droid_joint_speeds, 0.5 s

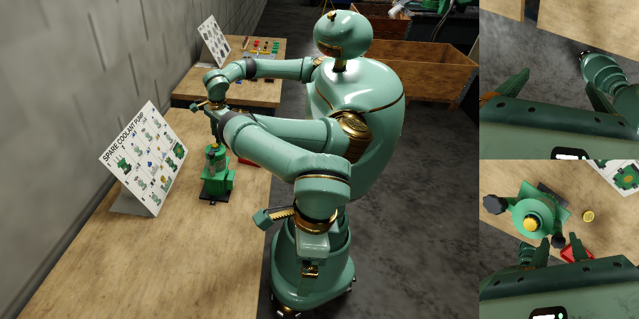R joints 94 12 -79 91 -137 124 172, 465 -3 241, 0 0 -100, 68 -73 0, 39. L joints 111 14 68 109 25 129 5, 205 580 360, 0 0 -100, 0 -100 0, 110. Torso joints 318. Base. Camera 299 899 853, 7 -78 -63, -99 -10 2

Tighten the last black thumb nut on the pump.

[0.12, 0.01, -0.15, 0.01, 0.22, -0.18, -0.96, 0.65, 0.00, 0.00, 0.00, 0.00, 0.00, 0.00, 0.00, 0.00, 0.000, 0.000, 0.000, 0.000]
